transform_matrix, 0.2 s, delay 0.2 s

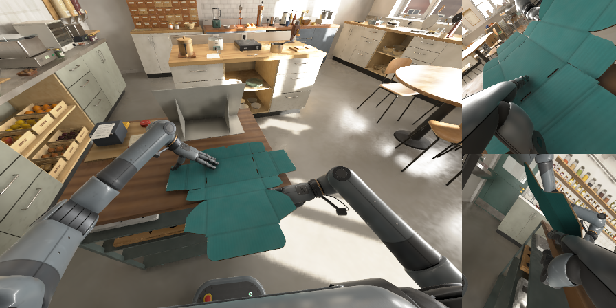R 363 -214 844, -2 40 -92, 1 92 40, 50, tips 28 82 93, 33 143 96, 6 153 102, -22 143 99. L 573 132 858, -9 7 -99, 3 100 7, 96, tips 20 34 111, 34 -148 90, 6 -160 91, -22 -149 91. Base. Camera 125 -8 1413, 69 -6 -72, -9 -100 0
right matrix: -1.000 0.008 -0.018 0.363 0.000 0.916 0.401 -0.214 0.019 0.401 -0.916 0.844; gripper: 0.050; thumb: 0.028 0.082 0.093; index: 0.033 0.143 0.096; middle: 0.006 0.153 0.102; ring: -0.022 0.143 0.099
left matrix: -0.995 0.032 -0.094 0.573 0.025 0.997 0.073 0.132 0.096 0.070 -0.993 0.858; gripper: 0.096; thumb: 0.020 0.034 0.111; index: 0.034 -0.148 0.090; middle: 0.006 -0.160 0.091; ring: -0.022 -0.149 0.091
base: 0.000 0.000 0.000

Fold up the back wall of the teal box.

right matrix: -0.999 0.007 -0.035 0.380 -0.002 0.968 0.252 -0.220 0.036 0.252 -0.967 0.913; thumb: 0.028 0.081 0.093; index: 0.034 0.143 0.096; ring: -0.023 0.148 0.091
left matrix: -0.992 0.026 -0.123 0.571 0.013 0.994 0.107 0.135 0.125 0.104 -0.987 0.838; thumb: 0.020 0.031 0.113; index: 0.035 -0.149 0.088; middle: 0.006 -0.150 0.105; ring: -0.022 -0.147 0.094
base: 0.000 0.000 -0.001
